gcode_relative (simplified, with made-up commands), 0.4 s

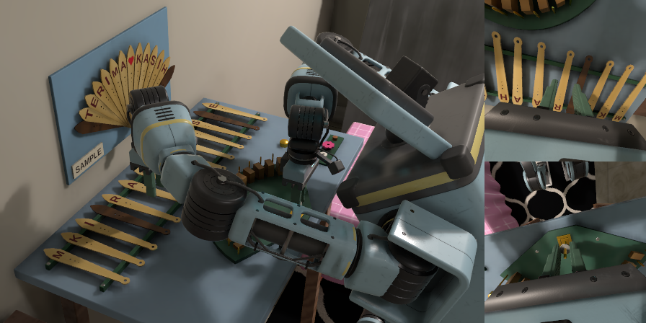R 360 -1 852, 0 0 -100, 0 100 0, 18. L 645 144 893, 0 -1 -100, 0 100 -1, 30. Base. Camera 45 1042 1700, 33 -75 -57, -91 -42 3

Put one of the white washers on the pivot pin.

T1 G91 G1 X0.2 Y0.1 Z-21.4 A0.0 B0.0 C0.0 S10.5
